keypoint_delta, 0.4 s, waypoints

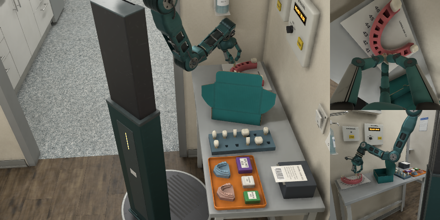R 284 1007 1605, 36 93 3, 46 -15 -88, 8, tips 0 -12 151, 11 6 152, -10 6 152. Base. Camera 1135, -5 63 77, 100 7 0

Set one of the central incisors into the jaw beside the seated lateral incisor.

R500508500504499493496501507t501512494i480488487m520492488 B500500500
